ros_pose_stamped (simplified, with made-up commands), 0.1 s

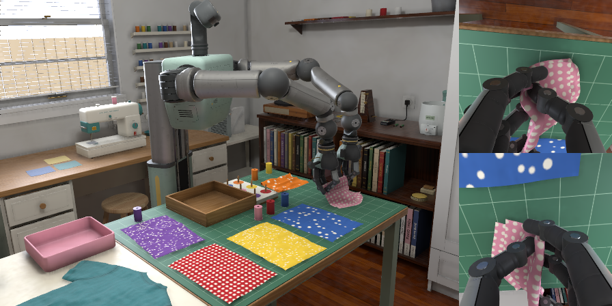R 557 -1 62, 2 4 -100, -90 43 0, 0, tips 0 -6 141, 23 -5 144, 0 12 145, -23 4 144. L 618 115 63, -2 -6 -100, 91 -42 1, 0, tips 0 -1 142, 23 4 144, 0 -18 146, -23 4 144. Base. Camera 796 -1494 624, -37 89 -27, 92 38 -4
right_pose: {position: {x: 0.5565, y: -0.0013, z: 0.0619}, orientation: {x: -0.533, y: 0.846, z: 0.013, w: 0.020}}
right_gripper: {position: 0.0001}
right_thumb: {thumb_x: 0.0000, thumb_y: -0.0063, thumb_z: 0.1413}
right_index: {index_x: 0.0230, index_y: -0.0045, index_z: 0.1443}
right_middle: {middle_x: 0.0000, middle_y: 0.0116, middle_z: 0.1451}
right_ring: {ring_x: -0.0230, ring_y: 0.0037, ring_z: 0.1444}
left_pose: {position: {x: 0.6184, y: 0.1146, z: 0.0629}, orientation: {x: 0.843, y: 0.537, z: -0.023, w: 0.020}}
left_gripper: {position: 0.0000}
left_thumb: {thumb_x: 0.0000, thumb_y: -0.0008, thumb_z: 0.1423}
left_index: {index_x: 0.0230, index_y: 0.0044, index_z: 0.1443}
left_middle: {middle_x: 0.0000, middle_y: -0.0181, middle_z: 0.1456}
left_ring: {ring_x: -0.0230, ring_y: 0.0043, ring_z: 0.1443}
base: {forward: 0.0000, left: 0.0000, turn_left: 0.000}

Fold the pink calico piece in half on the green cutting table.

right_pose: {position: {x: 0.5461, y: 0.0033, z: 0.0531}, orientation: {x: -0.533, y: 0.846, z: 0.013, w: 0.020}}
right_gripper: {position: 0.0000}
right_thumb: {thumb_x: 0.0000, thumb_y: -0.0063, thumb_z: 0.1418}
right_index: {index_x: 0.0230, index_y: -0.0040, index_z: 0.1445}
right_middle: {middle_x: 0.0000, middle_y: 0.0112, middle_z: 0.1449}
right_ring: {ring_x: -0.0230, ring_y: 0.0036, ring_z: 0.1443}
left_pose: {position: {x: 0.6078, y: 0.1200, z: 0.0539}, orientation: {x: 0.843, y: 0.538, z: -0.024, w: 0.019}}
left_thumb: {thumb_x: 0.0000, thumb_y: -0.0044, thumb_z: 0.1406}
left_index: {index_x: 0.0230, index_y: 0.0047, index_z: 0.1441}
left_middle: {middle_x: 0.0000, middle_y: -0.0150, middle_z: 0.1448}
left_ring: {ring_x: -0.0230, ring_y: 0.0043, ring_z: 0.1441}
base: {forward: 0.0000, left: 0.0001, turn_left: 0.000}
